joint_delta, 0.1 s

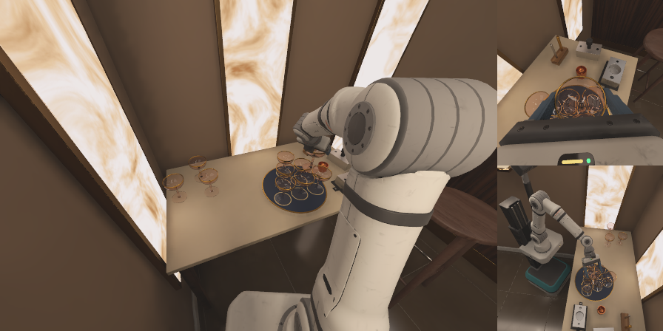R joints 1 12 111 125 -32 79, 633 -110 249, 54 -45 -71, -63 -78 1, 89. Torso joints 380. Base. Head 3 40. Camera 9 154 662, 77 3 -64, 4 -100 0

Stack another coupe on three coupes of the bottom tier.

R500506507482507522495 B500500500
